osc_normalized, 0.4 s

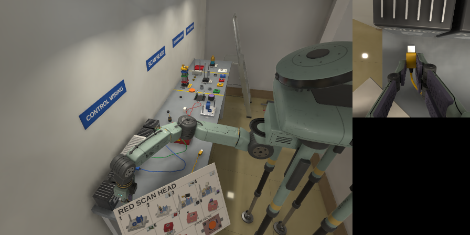R 760 388 904, 17 3 -98, 8 -100 -1, 16. Base. Camera 376 703 1672, 29 -74 -61, -95 -32 -5

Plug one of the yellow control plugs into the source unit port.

[0.100, 0.022, -0.001, -0.022, 0.105, -0.083, 1.00, 0.000, 0.000, 0.000]
